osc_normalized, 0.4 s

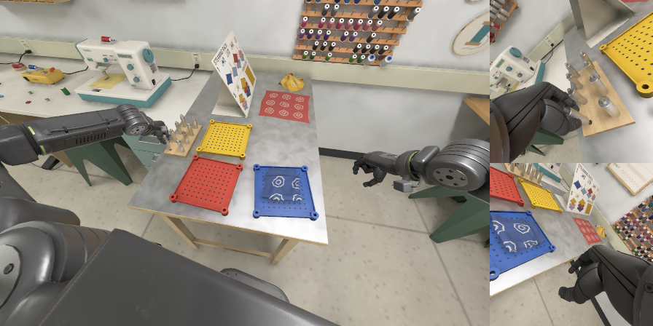R 488 -192 152, 0 0 -100, 80 60 0, 17, tips 12 18 104, 12 60 105, 6 36 62, -8 34 55, -18 33 50. L 482 499 74, 1 -1 -100, -91 -42 0, 10, tips 12 -28 105, 20 -50 106, 5 -50 105, -8 -36 47, -18 -35 43. Base. Head 20 52. Camera 123 27 562, 58 21 -79, 34 -94 0

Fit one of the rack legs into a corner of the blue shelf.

[0.000, 0.000, 0.000, 0.000, 0.000, 0.000, 0.58, 0.000, 0.000, 0.000, 0.000, 0.000, 0.000, 0.000, 0.000, 0.000, 0.000, 0.000, 0.000, 0.000, 0.000, 0.000, -0.044, -0.009, 0.172, 0.012, 0.007, -0.028, 1.00, 0.000, 0.000, 0.000, 0.000, 0.000, 0.000, 0.000, 0.000, 0.000, 0.000, 0.000, 0.000, 0.000, 0.000, 0.000, 0.000, 0.000, 0.000, 0.000, 0.000]
